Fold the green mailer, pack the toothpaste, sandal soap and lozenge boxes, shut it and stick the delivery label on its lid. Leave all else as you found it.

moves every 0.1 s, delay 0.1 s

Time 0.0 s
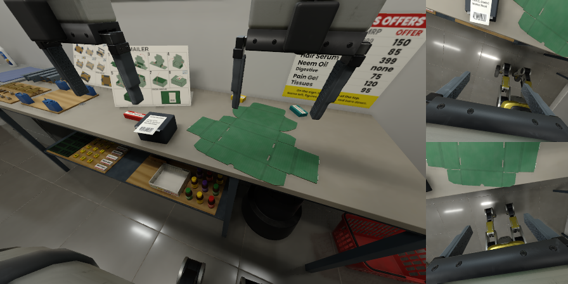C543 R525532300500600500596500473110e587489267 L454531310500600500596500473110e395486270 E515543

hold
B500500503
B498500510
B496500521
B495500532
R499500500 L499500499 B494500541
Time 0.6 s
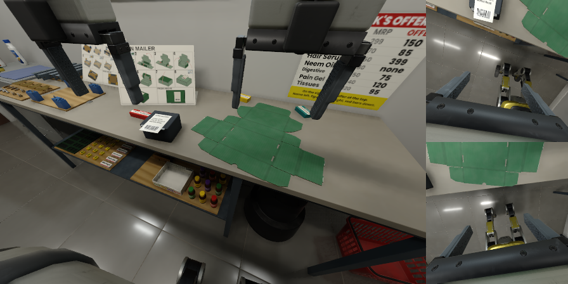C543 R525532300500600500596500473110e587489267 L454531310500600500596500473110e395486270 E515543

B492500550
B490499558
B489499566
B489499571
R499500500 L499500500 B488499576
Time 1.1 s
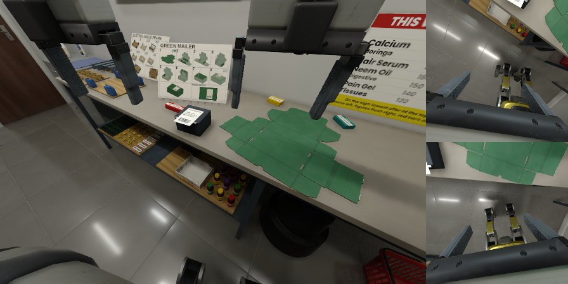C543 R525532301500600500596500473110e587489267 L454531310500600500596500473110e395486270 E515543

B487499579
B487499581
B487499582
B487499581
B488499578
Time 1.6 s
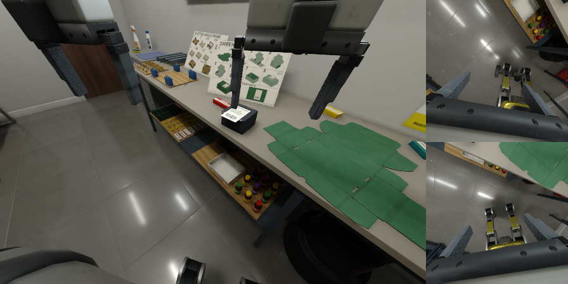C543 R524532301500600500596500473110e587489267 L454531310500600500596500473110e394486270 E515543

B488499574
B489499569
B490500563
B492500556
B493500547
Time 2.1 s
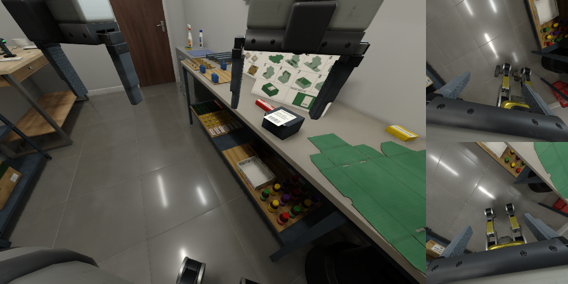C543 R524532301500600500596500473110e587489267 L454531310500600500596500473110e395486270 E515543

R501500500 B494500538
L501500500 B495500528
R501500500 L501500501 B497500518
L502500501
B507500501
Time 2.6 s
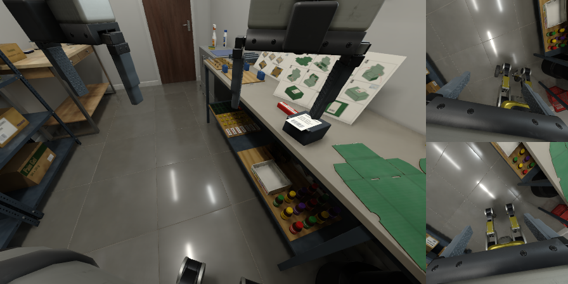C543 R525532300500600500596500473110e587489267 L454531310500600500596500473110e395486270 E515543

B520500499
B534500500
B546500500
B555500500
B561500500
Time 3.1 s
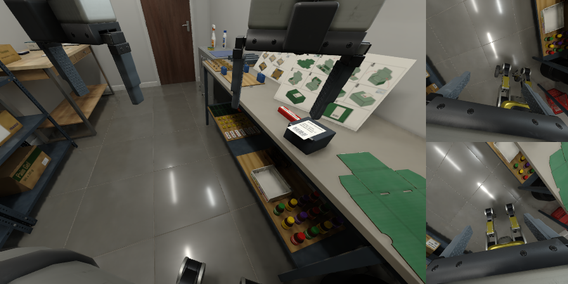C543 R525532301500600500596500473110e587489267 L454531310500600500596500473110e395486270 E515543

B563500500
B562500499
B557500499
B548500500
B537500500
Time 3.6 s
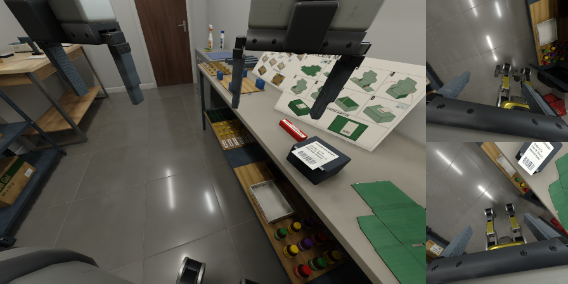C543 R525532300500600500596500473110e587489266 L454531310500600500596500473110e395486270 E515543

B524500500
B511500500
B502500496
R500499498 B499500489
B499500481
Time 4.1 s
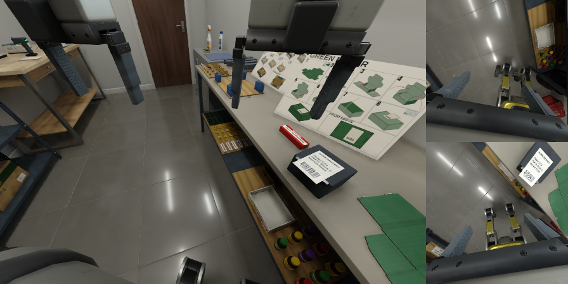C543 R525532300500600500596500473110e588489267 L454531310500600500596500473110e395486270 E515543

B500500472
B500500464
B501500456
R501500500 B501500449
L501500501 B501500442
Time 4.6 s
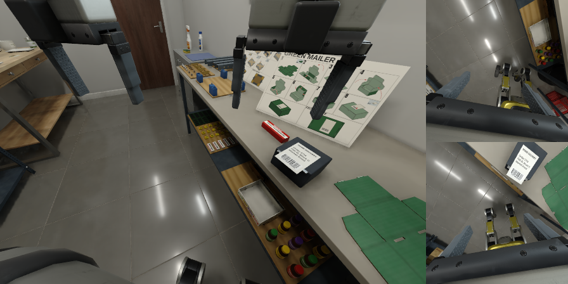C543 R525532300500600500596500473110e588489267 L454531310500600500596500473110e395486270 E515543

B500500436
B500500431
B500500427
B500500423
B500500420
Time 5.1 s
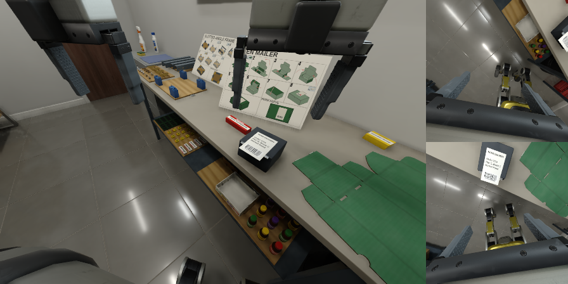C543 R525532300500600500596500473110e588489267 L454531311500600500596500473110e395485270 E515543

B500500417
B500500416
B500500416
B500500417
B500500418
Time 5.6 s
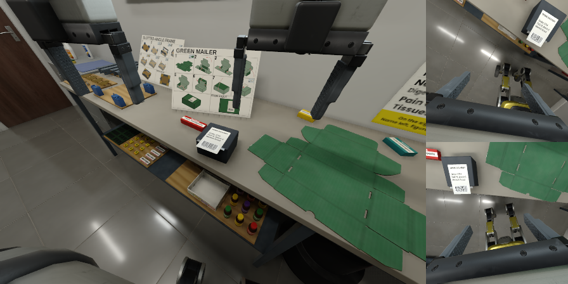C543 R525532300500600500596500473110e588489267 L454531311500600500596500473110e395485270 E515543

B500500420
B500500423
B500500427
B500500432
B500500438
